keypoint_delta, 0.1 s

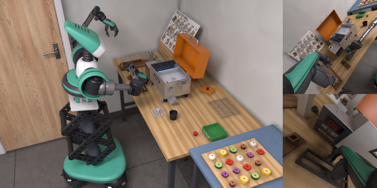R -37 1244 1888, -1 100 0, 94 0 34, 26, tips 14 22 124, 23 63 126, 6 63 125, -10 40 60, -21 40 54. L -269 863 2034, 0 100 -1, -100 0 4, 35, tips 15 -22 124, 24 -72 126, 6 -72 125, -10 -41 66, -22 -39 60. Base. Camera 1265, -2 58 81, 100 4 0

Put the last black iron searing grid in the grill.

R500491500514501505487501495t503529491i498484495m499486494r500501497l500500498 L499500499496499501505499501t500501500i500500500m500500500r500500499l500500500 B500500500
